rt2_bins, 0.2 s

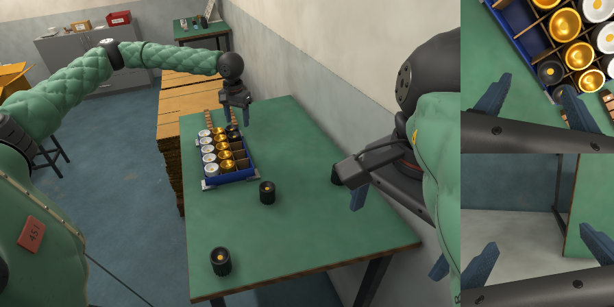R 652 -378 319, 0 0 -100, 0 100 0, 110. L 743 291 133, 0 0 -100, -49 87 0, 68. Base. Camera 396 -490 638, 29 74 -61, 89 -44 -12

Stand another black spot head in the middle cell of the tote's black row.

0 129 127 127 128 128 128 0 145 96 132 128 128 127 97 128 128 128
